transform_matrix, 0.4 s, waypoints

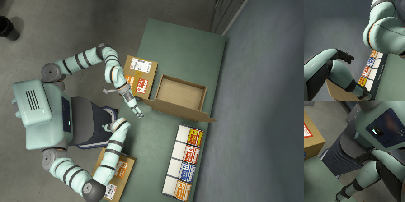R 348 -113 203, 11 -4 -99, -95 28 -11, 81, tips 13 -10 103, 18 87 105, 3 90 105. L 501 -48 383, 18 -33 -93, -43 82 -38, 81, tips 12 11 103, 18 -90 104, 3 -90 105. Base. Camera 564 -199 1270, 2 20 -98, 99 -15 -1
right matrix: -0.284 -0.953 0.108 0.348 -0.959 0.282 -0.035 -0.113 0.003 -0.114 -0.994 0.203; gripper: 0.081; thumb: 0.013 -0.010 0.103; index: 0.018 0.087 0.105; middle: 0.003 0.090 0.105
left matrix: -0.886 -0.429 0.177 0.501 -0.464 0.821 -0.332 -0.048 -0.003 -0.377 -0.926 0.383; gripper: 0.081; thumb: 0.012 0.011 0.103; index: 0.018 -0.090 0.104; middle: 0.003 -0.090 0.105
base: 0.000 0.000 0.000

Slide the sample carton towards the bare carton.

right matrix: -0.101 -0.983 0.151 0.368 -0.995 0.097 -0.032 -0.095 0.017 -0.153 -0.988 0.208; thumb: 0.013 -0.010 0.104; index: 0.018 0.089 0.104; middle: 0.004 0.090 0.105
left matrix: -0.734 -0.259 0.628 0.513 -0.519 0.810 -0.272 0.027 -0.438 -0.526 -0.729 0.384
